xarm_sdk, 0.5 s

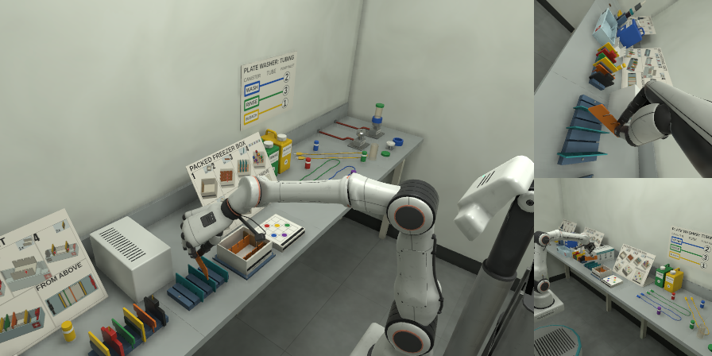R 668 190 136, 41 -13 -90, 39 92 4, 0, tips 21 55 177, 23 74 179, 9 64 89, -14 61 79, -31 60 72. Base. Camera -37 800 945, 51 -69 -50, -79 -62 4
arm.set_servo_cartesian([667.8, 190.4, 136.3, 177.3, 25.2, 155.7])
arm.set_gripper_position(0)
arm.move_thumb(21.4, 55.4, 176.6)
arm.move_index(23.3, 74.5, 178.7)
arm.move_middle(9.0, 63.8, 88.9)
arm.move_ring(-14.1, 61.2, 79.5)
arm.move_little(-31.1, 59.7, 72.1)
base.move(0.0, 0.0, 0.0)

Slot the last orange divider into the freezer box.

arm.set_servo_cartesian([659.1, 111.5, 137.6, 175.3, 25.1, 134.1])
arm.move_thumb(22.3, 65.0, 172.7)
arm.move_index(25.4, 64.9, 175.1)
arm.move_middle(9.0, 63.8, 88.7)
arm.move_ring(-14.2, 61.7, 79.2)
arm.move_little(-30.5, 59.7, 72.1)
